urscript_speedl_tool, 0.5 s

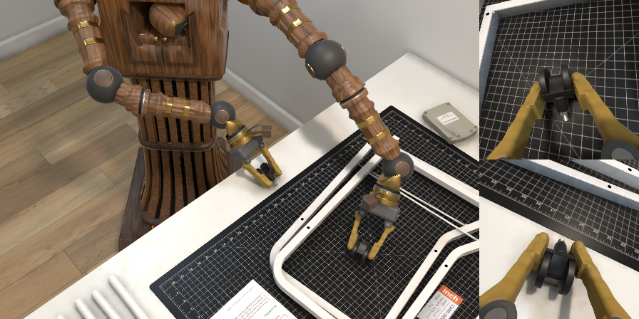R 97 1106 885, 62 66 -43, -57 0 -82, 28. L 305 1103 668, -36 69 -63, -87 0 50, 32. Camera 1878, 1 76 65, 100 -1 0

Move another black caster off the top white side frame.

speedl(in_tool([0.010, 0.003, -0.024, 0.00, 0.00, 0.00]), a=5) # right
rq_move(208) # right
speedl(in_tool([0.022, 0.003, -0.021, 0.00, 0.00, 0.00]), a=5) # left
rq_move(255) # left
